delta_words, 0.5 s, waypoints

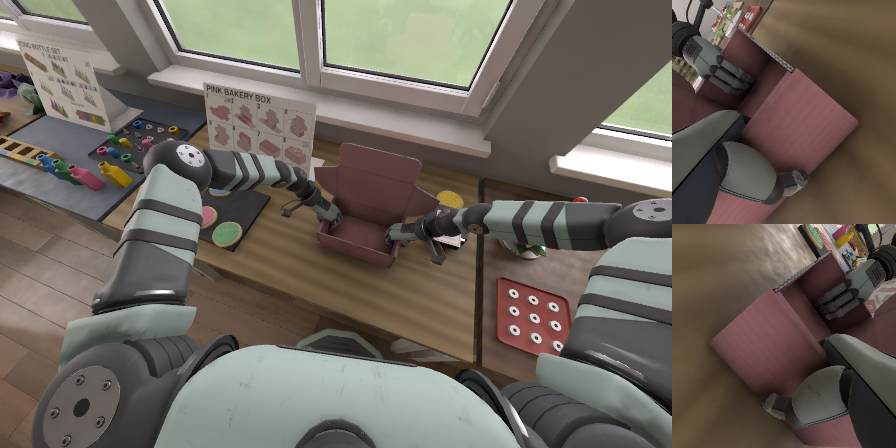R 186 641 315, 1 100 1, -94 0 34, 7, tips 13 29 104, 17 49 105, 3 49 105, -10 52 101. L -27 641 391, 0 100 1, -94 0 34, 7, tips 13 -28 104, 18 -48 104, 3 -48 104, -10 -58 101. Base. Head 7 58. Camera 662, 0 85 53, 100 0 0

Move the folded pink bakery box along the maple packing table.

R left 1 away 1 tipaway 0 open 10t500494500i500506500m499507500r500506500 L right 2 down 1 near 1 tipaway 0 open 10t500505500i500493500m500493500r500494500 B500500500
